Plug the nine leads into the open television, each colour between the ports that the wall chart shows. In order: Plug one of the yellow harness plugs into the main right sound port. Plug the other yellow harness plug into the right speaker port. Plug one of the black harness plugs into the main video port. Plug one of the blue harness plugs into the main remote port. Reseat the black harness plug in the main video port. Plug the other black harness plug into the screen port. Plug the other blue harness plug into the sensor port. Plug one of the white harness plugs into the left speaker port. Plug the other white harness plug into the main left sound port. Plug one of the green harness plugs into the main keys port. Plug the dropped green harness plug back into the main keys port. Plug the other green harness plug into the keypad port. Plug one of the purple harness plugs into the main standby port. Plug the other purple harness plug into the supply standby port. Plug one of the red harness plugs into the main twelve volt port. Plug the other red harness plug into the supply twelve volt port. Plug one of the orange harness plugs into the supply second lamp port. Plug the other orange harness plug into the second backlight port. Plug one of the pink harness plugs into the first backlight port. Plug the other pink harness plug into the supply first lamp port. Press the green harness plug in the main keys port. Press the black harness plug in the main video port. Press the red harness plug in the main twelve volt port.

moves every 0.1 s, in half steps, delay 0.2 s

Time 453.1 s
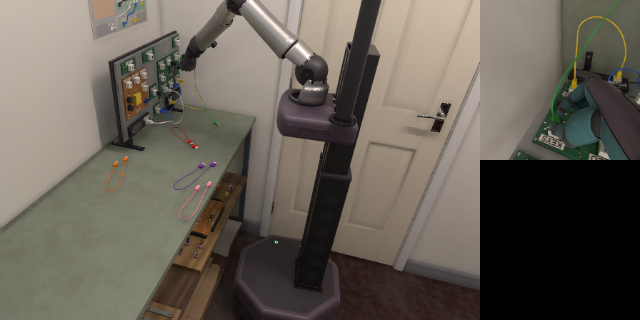C533 R439636684443505582514599503000t516537624i516559626m507545562r490543555l478542551e504551585

hold
hold
R491500498499498504500
R499500498498500509500
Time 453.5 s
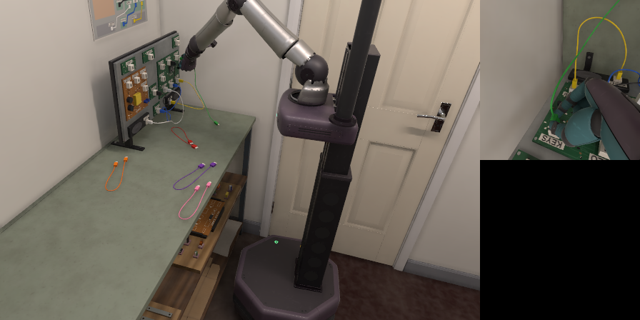C533 R439636684443506582515599503000t517538624i516559626m507545562r490543555l478542551e504551585

R503500497498498509500
R506498498498498509500
R500498500499500504500t500526489i506471486
R496498499500502500500
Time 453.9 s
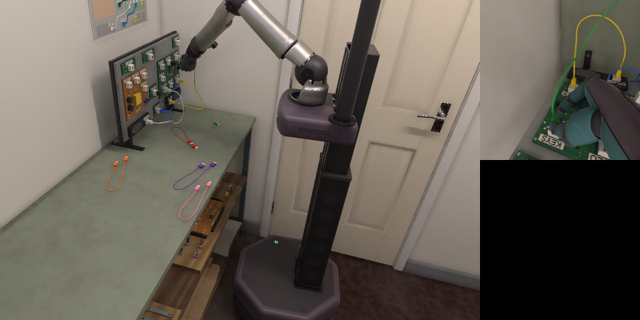C533 R439636683442504582511599503000t516537624i516559626m507545562r490543555l478542551e502551582

R489498499495504497500
R485496498493506498500
R484494501497504497500
R484496501505502494500
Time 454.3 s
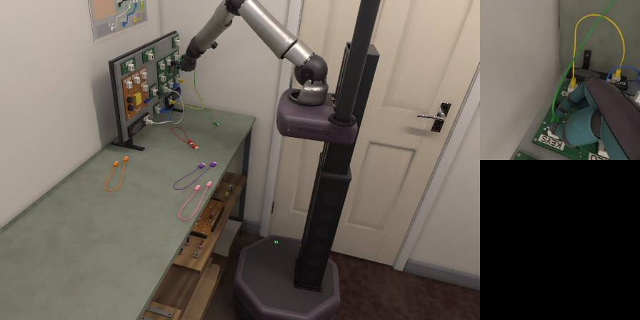C533 R439636683444506583511599501000t515537624i516558626m507545562r490543555l478542551e505550586

R484498501511500495500
R482500501513498494500
R481498499506498498500
R482498501498498501500
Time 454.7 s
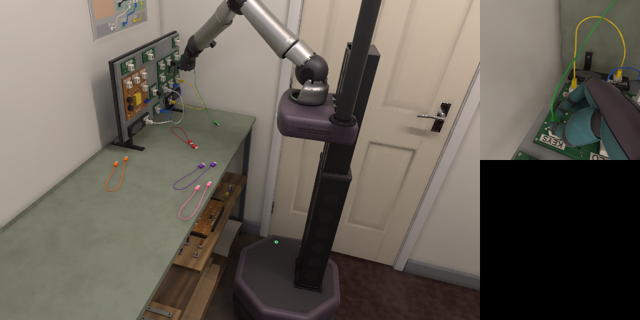C533 R439636683446505584515599504000t516537624i516558626m507545562r490543555l478542551e503552584

R482496501t499527489
hold
hold
hold
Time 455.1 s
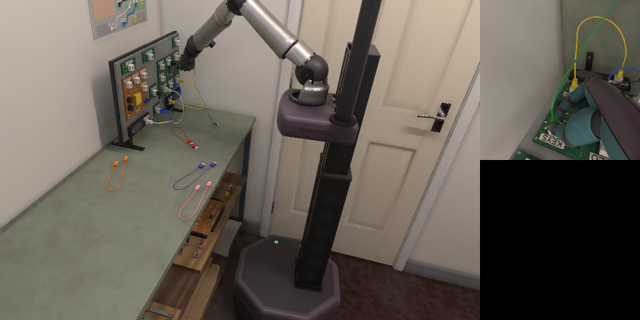C533 R439636683446506584515599503000t516536625i516557625m507545562r490543555l478542551e504551586

Rt499528488i505474488
hold
hold
R487500500
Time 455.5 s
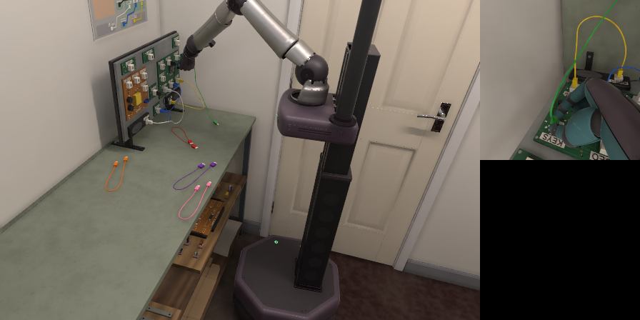C533 R438636684446506584515599503001t514534625i516556625m507545562r490543555l478542551e504551586

R494500500
R498500499
R501500498
R509500495t503529487i504476489
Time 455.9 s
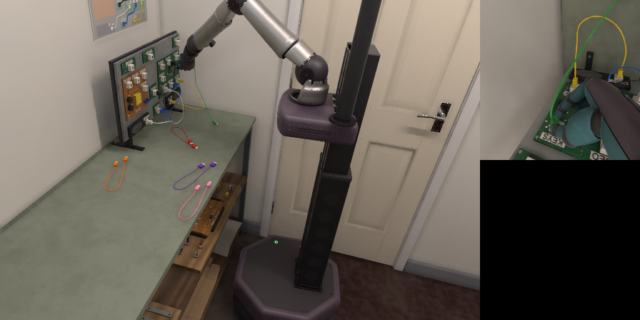C533 R439635684446505584515599503001t512534625i517556625m507545562r490543555l478542551e504551586

R517500495
R517500495
Rt507525490i504477490
Rt509515495i502484493
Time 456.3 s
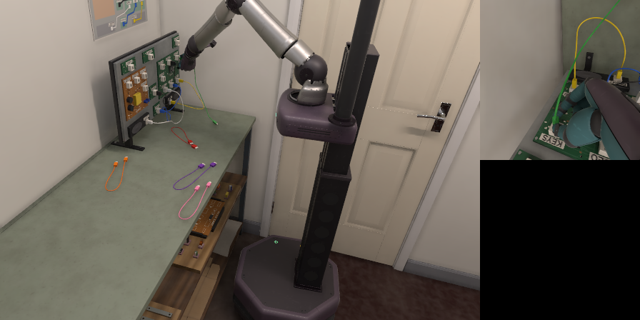C533 R440636683445505584515599503000t508538623i517557626m507545562r490543555l478542551e504550583

Rt510511497i502487495
Rt510512497
hold
Rt504514496
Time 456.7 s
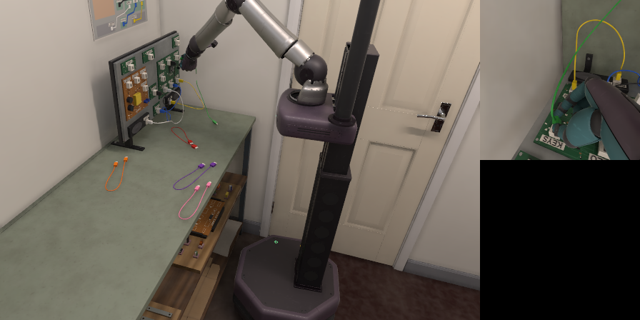C533 R441636683445505584515599503001t513536624i516558626m507545562r490543555l478542551e504550583

hold
hold
hold
R502500499494502508500
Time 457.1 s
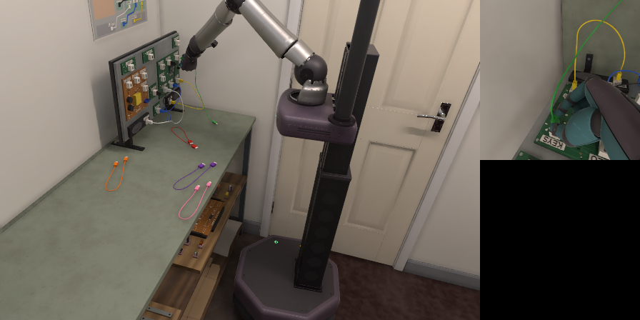C533 R441636683445505584515599503001t514536625i516558626m507545562r490543555l478542551e504550583

R502502499490506516500
R500502500487508520500
R499502498486508523500
R500502500486508523500
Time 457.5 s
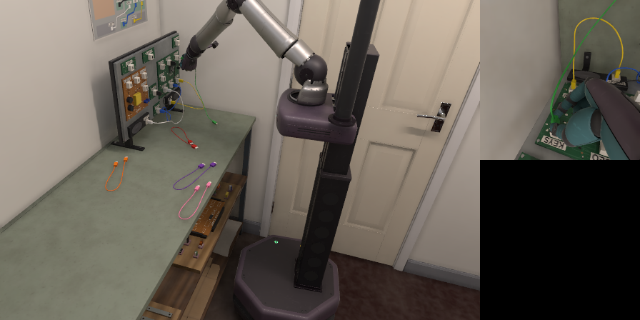C533 R441636683447505585508600499001t514536625i516558626m507545562r490543555l478542551e505550584

R500500500486508523500
hold
hold
hold
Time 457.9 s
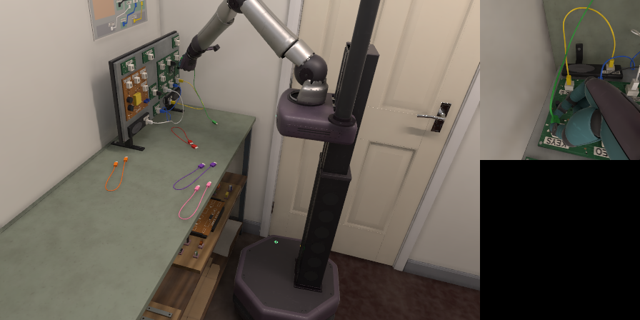C533 R440636683450506587496600491001t514536625i516558626m507545562r490543555l478542551e506549585

hold
R499498498501500504500
R498498499502500506500
R495498497
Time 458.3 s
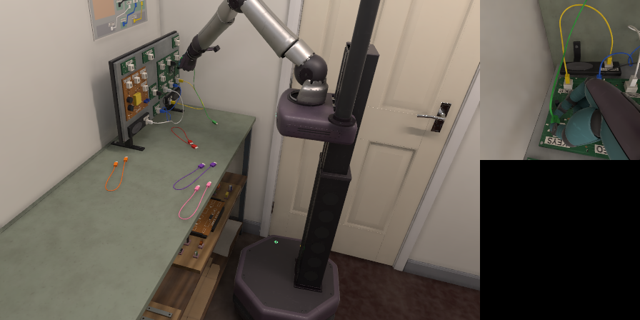C533 R440636683450505587495599491001t514536625i516558626m507545562r490543555l478542551e506549585

R494498500
R494496502
R494498502t503515495i502487496
R492496502501500498500
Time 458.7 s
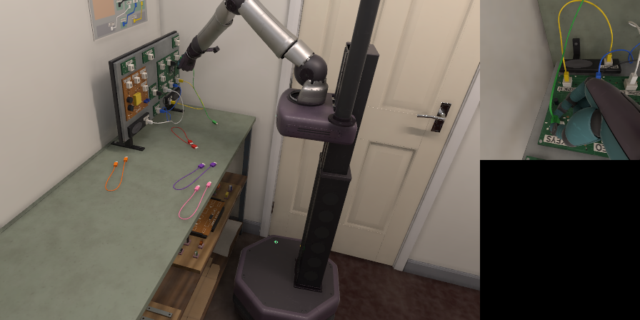C533 R439636683450504587493599491001t514536625i516558626m507545562r490543555l478542551e504551583

R488496502503500495500
R486496502t502517494i501483494
R485496500503498495500t502519493i502480492
R482496501503498495500t501521492i503477491
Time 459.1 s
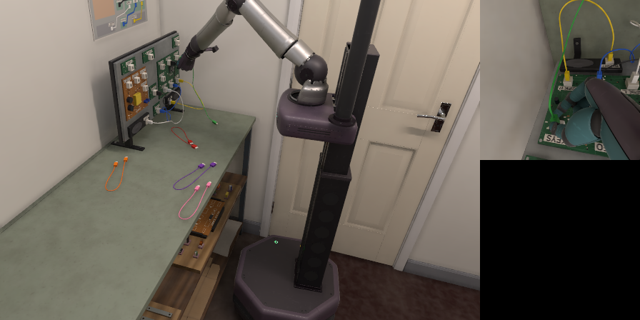C533 R438636684451504587495600492000t516537624i516559626m507545562r490543555l478542551e504551585

R482494501503498495500t502523490i505475489
R482494501t500525489i504472487
Rt499526488i500471486
hold
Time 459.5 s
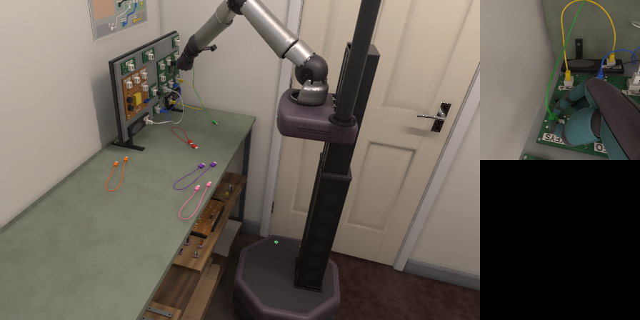C533 R437636684451505587498600493000t518538624i517559626m507545562r490543555l478542551e505551587

hold
hold
R487494500502498491500
R485492498502500485500
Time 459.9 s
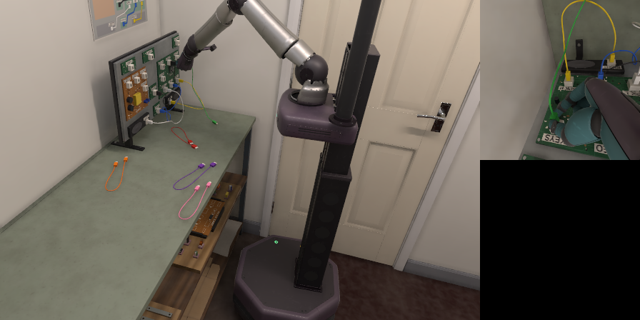C533 R437636684451505587498600493000t518539624i517560627m507545562r490543555l478542551e505551587

R483490499502500485500
R482492501t498524489
hold
R484496501
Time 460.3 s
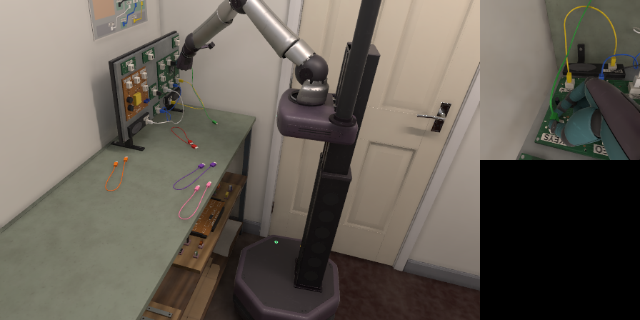C533 R437636684452508587506600494000t517538624i517560627m507545562r490543555l478542550e507551591

hold
R482496501
hold
Rt502525489
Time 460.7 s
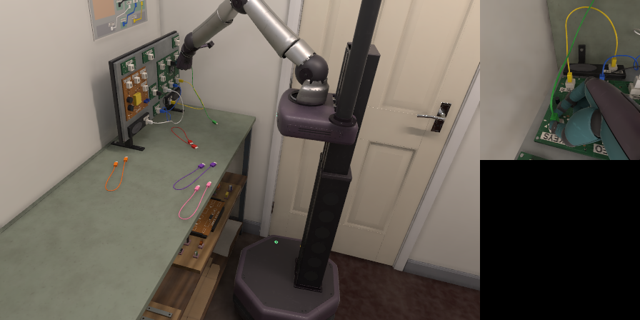C533 R436636684451508587507600494000t517538624i517559626m507545562r490543555l478542550e508551591

hold
hold
R494498500
R504498499
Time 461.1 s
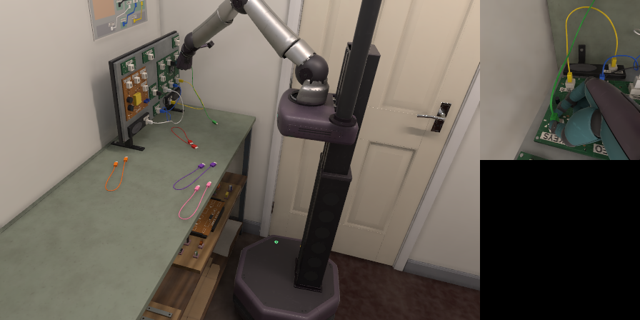C533 R436636684451508587507600494000t517538624i517559626m507545562r490543555l478542550e508551591

hold
Rt501519492i503477490
R499498498t500507498i500492498
R497498497t501499500i501501500
